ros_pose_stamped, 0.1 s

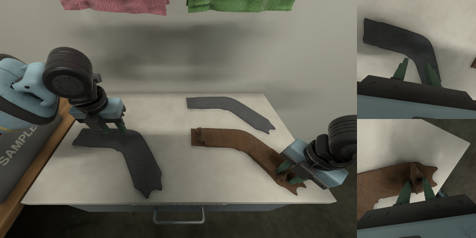R 370 -332 797, 3 2 -100, -83 -56 -4, 29. L 477 200 885, 13 0 -99, 1 -100 0, 42. Base. Head 0 48. Camera 220 0 1221, 67 0 -74, 0 -100 0
right_pose: {position: {x: 0.3696, y: -0.3324, z: 0.7970}, orientation: {x: -0.883, y: 0.470, z: -0.009, w: 0.016}}
right_gripper: {position: 0.0293}
left_pose: {position: {x: 0.4771, y: 0.2001, z: 0.8850}, orientation: {x: 0.998, y: 0.004, z: 0.067, w: 0.000}}
left_gripper: {position: 0.0424}
base: {forward: 0.0000, left: 0.0000, turn_left: 0.000}
head: {pan: 0.001, tilt: 0.838}

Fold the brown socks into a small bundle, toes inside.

right_pose: {position: {x: 0.3622, y: -0.3377, z: 0.8000}, orientation: {x: -0.882, y: 0.469, z: -0.018, w: 0.035}}
right_gripper: {position: 0.0453}
left_pose: {position: {x: 0.4770, y: 0.2001, z: 0.8851}, orientation: {x: 0.998, y: 0.004, z: 0.067, w: 0.000}}
base: {forward: -0.0001, left: -0.0002, turn_left: 0.000}
